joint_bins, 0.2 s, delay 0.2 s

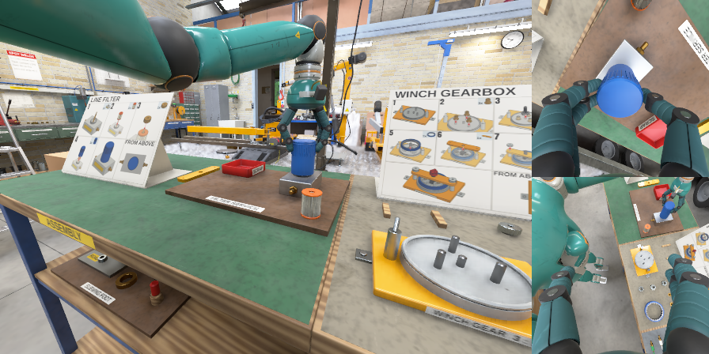R joints 100 55 -18 91 -55 110 -106, 366 -109 467, -10 62 -78, 99 17 1, 126, tips 0 -75 146, 12 74 147, -12 74 147. L joints 78 54 -37 59 -110 106 161, 592 366 127, 0 0 -100, -83 56 -1, 49, tips 0 34 145, 12 -32 146, -12 -32 146. Torso joints 470. Base. Head 46 17. Camera 172 67 205, 66 69 -30, 72 -70 0

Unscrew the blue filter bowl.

128 128 128 128 128 128 128 255 128 128 128 128 128 128 128 128 128 129 129 125 127 130 127 102 115 128 131 128 128 126 128 128 125 128 128 128 128 128 128 128
